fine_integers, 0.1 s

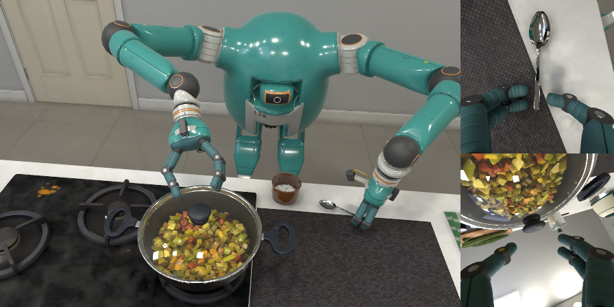R 721 -160 215, 85 24 -47, -12 95 27, 66, tips 0 -42 146, 12 41 147, -12 41 147. L 566 237 0, -6 -14 -99, -91 41 0, 26, tips 0 22 130, 12 -21 131, -12 -21 131. Camera 1271 -35 756, -77 -8 -63, -11 99 1
72074,-16026,21519,383,20836,3656,6551,0,-4184,14563,1152,4077,14657,-1151,4078,14657,56639,23709,22,16427,-25266,1300,2559,0,2176,12989,1152,-2092,13075,-1151,-2093,13075

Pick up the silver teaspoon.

72071,-16023,21518,378,20835,3649,6577,0,-4206,14561,1152,4133,14658,-1151,4133,14658,56632,23694,-505,16422,-25264,1292,2562,0,2168,12991,1152,-2051,13109,-1151,-2051,13109
